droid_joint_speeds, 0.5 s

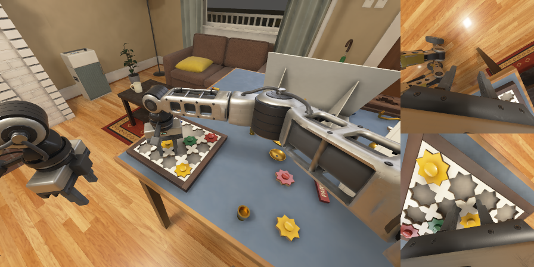R joints 80 1 -90 62 81 -85 59, 501 31 28, 0 0 -100, -4 100 0, 40. L joints 75 61 -78 124 -97 93 150, 360 229 83, 0 0 -100, 100 -4 0, 50. Torso joints 364. Base. Camera 122 -15 443, 73 -13 -67, -18 -98 0

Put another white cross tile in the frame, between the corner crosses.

[-0.02, -0.01, -0.01, -0.01, -0.01, 0.02, 0.00, 0.72, 0.00, 0.00, 0.00, 0.00, 0.00, 0.00, 0.00, 0.54, 0.000, 0.000, 0.000, 0.000]
